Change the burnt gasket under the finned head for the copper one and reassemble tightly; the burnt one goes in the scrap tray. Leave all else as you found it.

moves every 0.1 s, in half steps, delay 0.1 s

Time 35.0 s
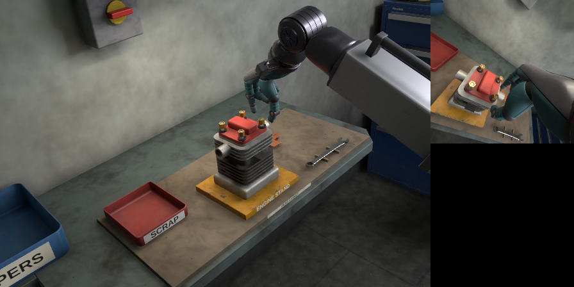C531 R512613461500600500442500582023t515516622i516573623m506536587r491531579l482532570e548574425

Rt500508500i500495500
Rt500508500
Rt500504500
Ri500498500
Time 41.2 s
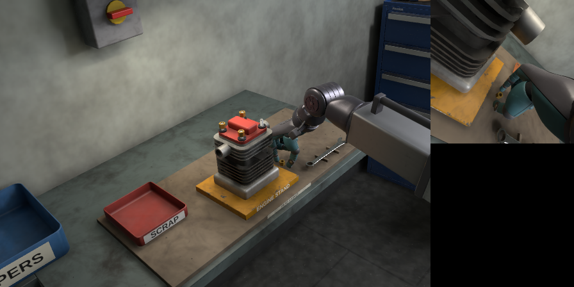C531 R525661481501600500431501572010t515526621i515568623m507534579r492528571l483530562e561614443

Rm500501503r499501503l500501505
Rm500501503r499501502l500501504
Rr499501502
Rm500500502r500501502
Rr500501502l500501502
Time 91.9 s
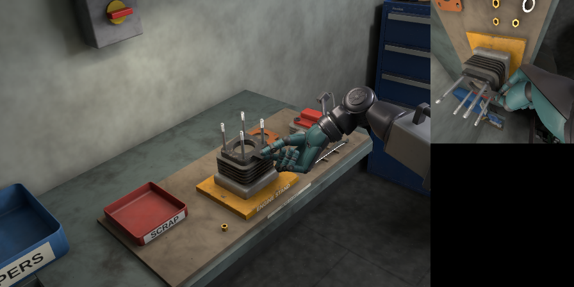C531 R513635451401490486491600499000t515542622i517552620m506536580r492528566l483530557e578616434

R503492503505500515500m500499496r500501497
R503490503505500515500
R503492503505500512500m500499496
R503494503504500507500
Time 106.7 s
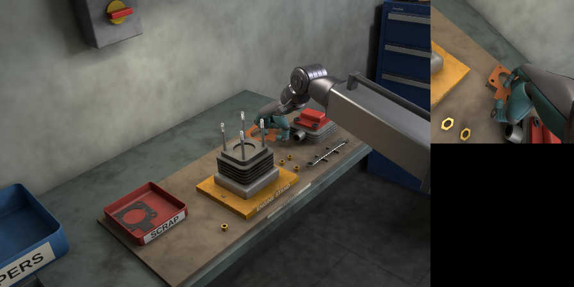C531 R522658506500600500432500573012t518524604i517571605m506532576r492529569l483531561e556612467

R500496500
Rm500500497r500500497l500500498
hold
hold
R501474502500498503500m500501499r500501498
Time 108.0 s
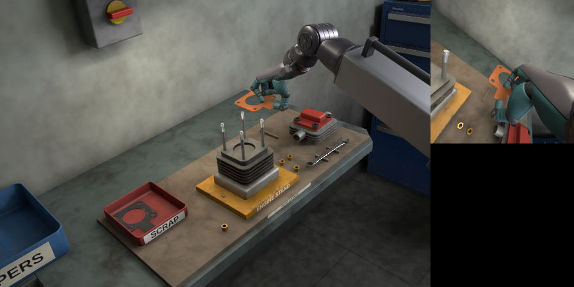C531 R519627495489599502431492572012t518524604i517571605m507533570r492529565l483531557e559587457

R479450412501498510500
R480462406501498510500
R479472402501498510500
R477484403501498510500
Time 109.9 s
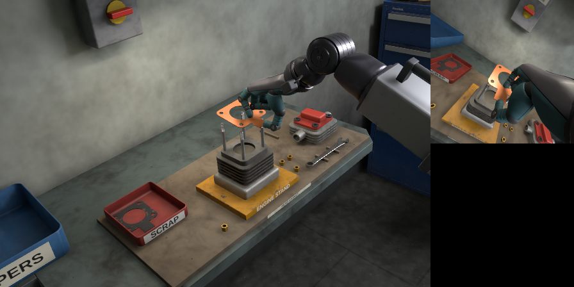C531 R509616454475597503432481570013t517524605i517570605m507533570r492529564l483531557e559584419

R502512499496502498500
R500522497493506498500
R499520498496504498500
R500512500
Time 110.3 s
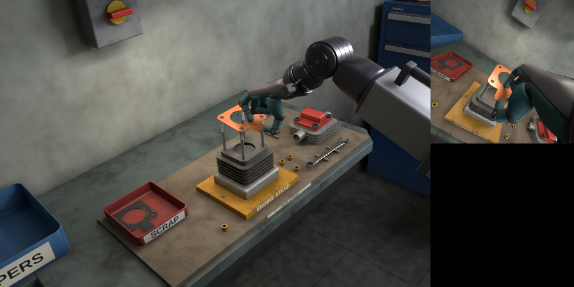C531 R509620453476597500433483572013t517524605i517570605m507533570r492529564l483531557e558585419

R501506502
R503506503
hold
R501502502
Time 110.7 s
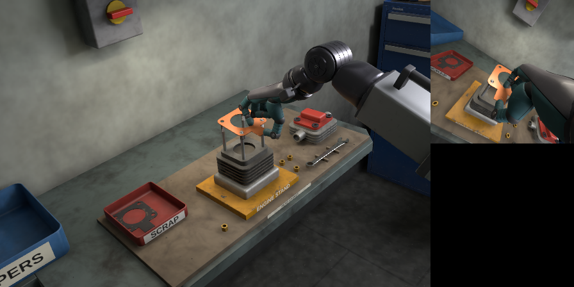C531 R509621453477597500433484572013t517524605i517570605m507533570r492529564l483531557e558587419

hold
hold
hold
R500504503504500507500
R500510503509500513500
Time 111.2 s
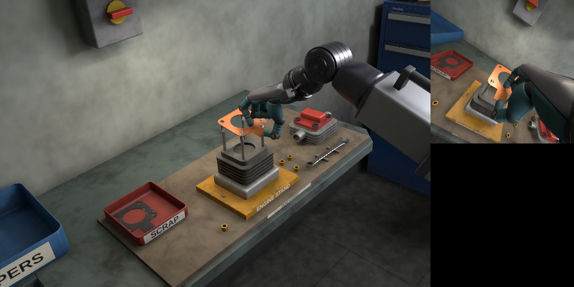C531 R509621453476597501433483572013t517524605i517570605m507533570r492529564l483531557e558587419

R501514502514500517500
R501516502516500515500t501510496i502491496
R501516502515500514500
R501514502513500512500t500508497i501493497r500500499
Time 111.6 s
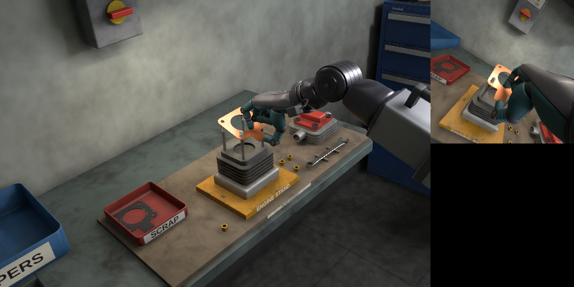C531 R508624453465593510436468570013t517523605i518569605m507533570r492529564l483531557e562594415

R501508502508500509500t500503499i500498499
R500504503t499499500i499500500r500500501
Ri500501500r499500500
Rt500498500r499500500
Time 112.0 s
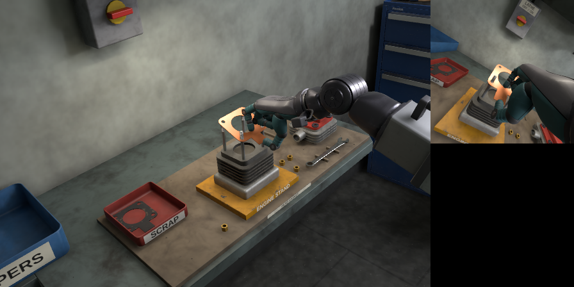C531 R508625453460591515438461568013t517523605i517570605m507533570r492528564l483530557e565599413

Rt500498500i500502500r500500499
Rt499497501i499504500
Rt499495502i499507500m500500505r500500503l500500503
Ri499507500m499502509r500502507l500501508
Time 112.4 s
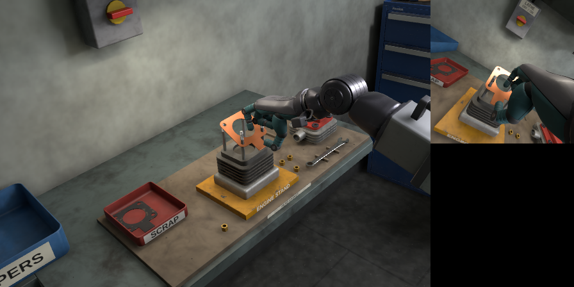C531 R508625453460591515438461568018t516520606i517573605m507533570r492528564l483530557e565599413

Rt500498500m499502509r500502508l500500506
Rm499503509r499504513l500501509
Rm500502507r499504511
R498502504499500498500m500501506r499505511l500501506
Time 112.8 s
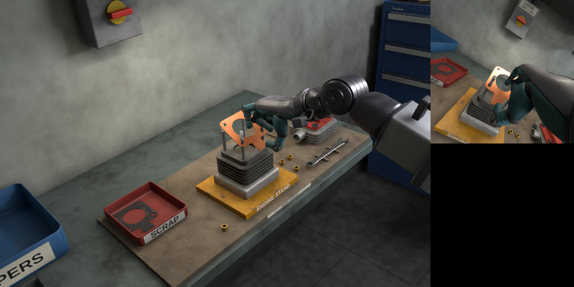C531 R509625453460591515438461568025t516517607i516579605m506535580r492529572l482531564e565599412

R498504504m500501504r499505508l500501504
Rr499503505
R500502503499502498500
R500496500496520493500r499502502
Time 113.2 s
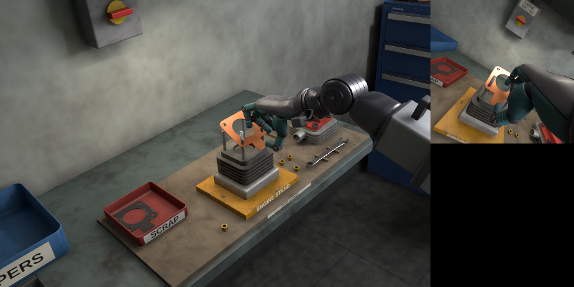C531 R509625453461591516438461569025t516517606i516579605m506536586r491534582l482532570e564599412

R503490497494540487500
R505482496496550483500r501498497
R506480498496552483500r501497495
R506480498496552483500r501497495
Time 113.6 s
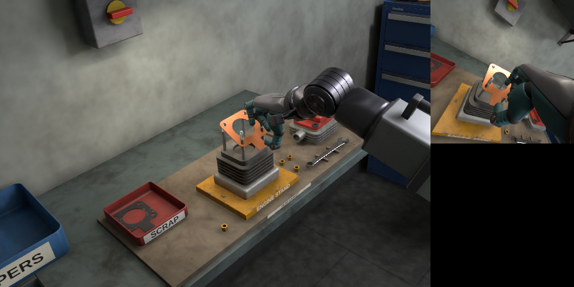C531 R510623452475594522457469585025t516517606i516579605m506536587r491534582l482532571e557594406

R507482496496554483500r500498497
R510484496497552484500r500499498
R514490498497550487500
R519508497499550498500
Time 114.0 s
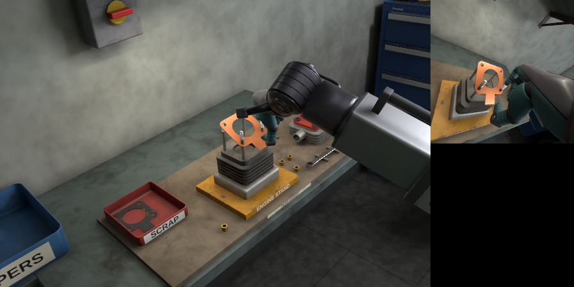C531 R512620451495597525489475596025t516517606i516579605m506536587r491532579l482532570e543588401

R523526499501552510500
R523536499503552516500
R520538501503552519500
R518540500503552519500
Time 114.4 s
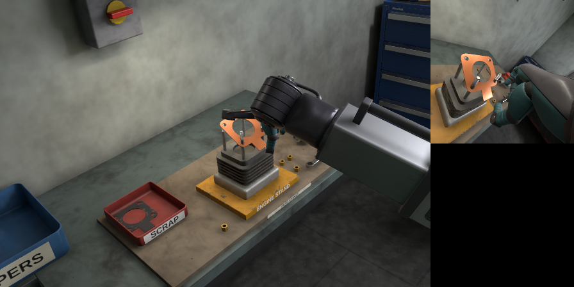C531 R517625451497596527527475593025t516517606i516579605m506536587r491532579l482532570e535591399

R517538501503550519500
R517538501502548517500
R515532503502542514500
R510522502501526510500
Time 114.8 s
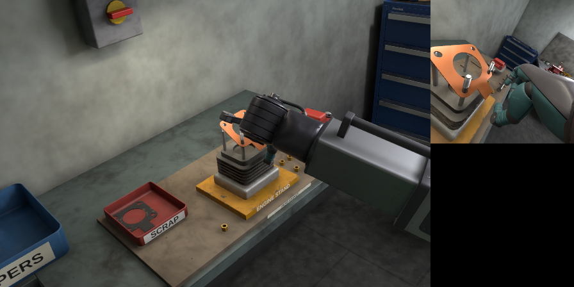C531 R520634451494595531562480576025t516517606i516579605m506536587r491532579l482532570e531598400

R504508502500510503500
hold
hold
hold
R488498513
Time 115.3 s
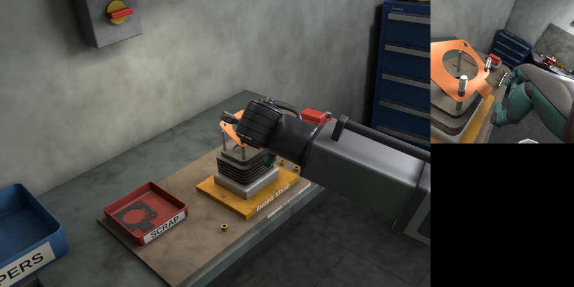C531 R521635451494595531568481571025t516517606i516579605m506536587r491532579l482532570e529600401

R475498527
R472496532
R477492528
R486482517
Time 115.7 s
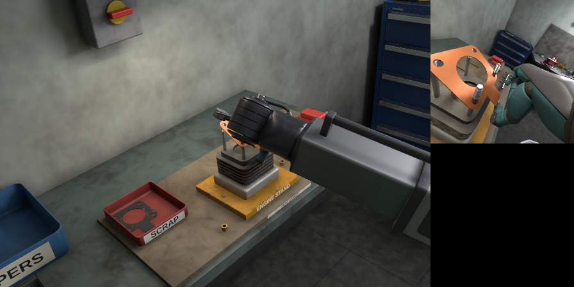C531 R517635454494595531568481571025t516517606i516579605m506536587r491532579l482532570e524600405

R495474507
R501470502
R503470500
R503476500
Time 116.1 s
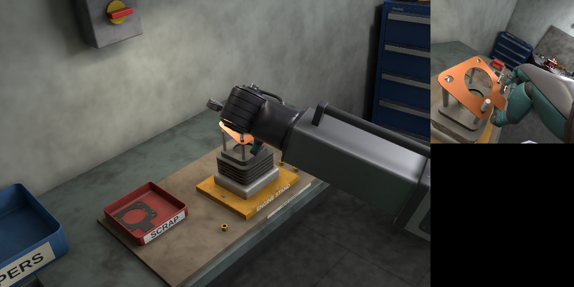C531 R515630457494595531568481571025t516517606i516579605m506536587r491532579l482532570e522595407

R501482502
R501486502
R501490502
hold
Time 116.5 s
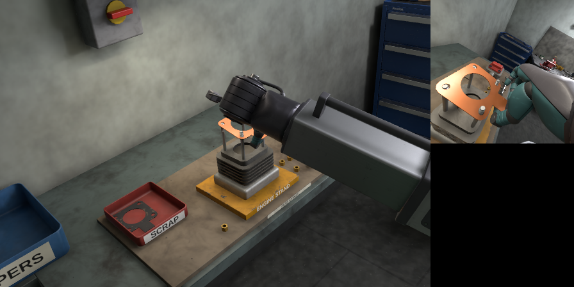C531 R515626457494595531568481571025t516517606i516579605m506536587r491532579l482532570e522592407

R501502504
R503514503
R503528500
R503536500
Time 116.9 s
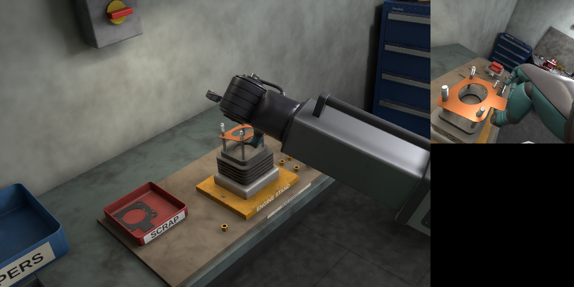C531 R515626457494595531568481571025t516517606i516579605m506536587r491532579l482532570e523592407

R503538500
R504540499
R506540495
R506532495
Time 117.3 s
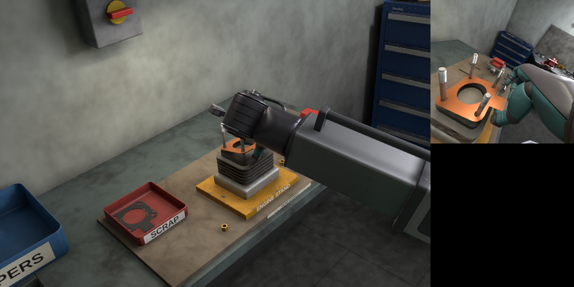C531 R515634456494595531568481571025t516517606i516579605m506536587r491532579l482532570e523599406

R505522496
R512514490
R520506483
R521496482
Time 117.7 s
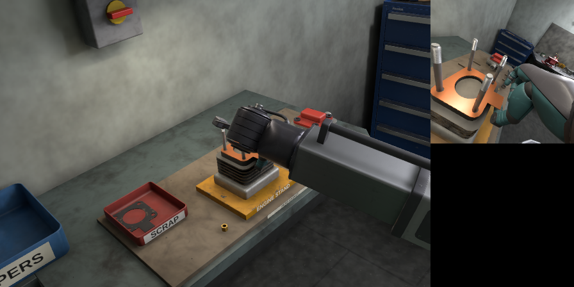C531 R517640455494595531568481571025t516517606i516579605m506536587r491532579l482532570e525604404

R517488486
R509490492
R504494499
R503498500
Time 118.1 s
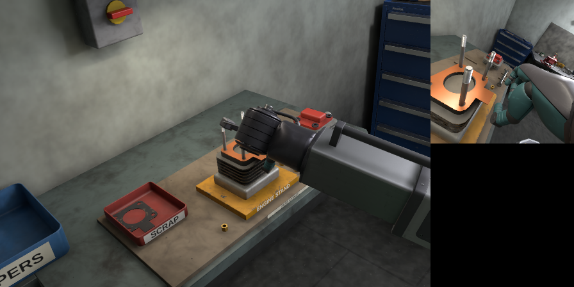C531 R520639451494595531568481571025t516517606i516579605m506536587r491532579l482532570e528603401

hold
hold
hold
R504482510500496500500
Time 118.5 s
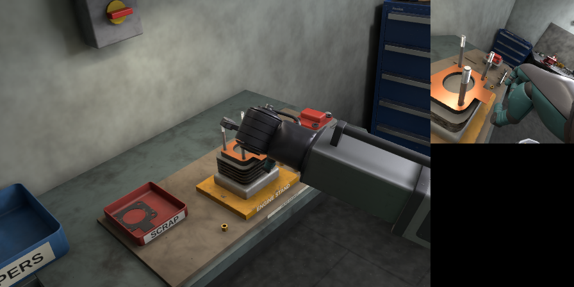C531 R521638451494595531568481571025t516517606i516579605m506536587r491532579l482532570e529603401

R510466521499488498500
R522476544496472495500
R532496568493458492500
R538506578492452491500
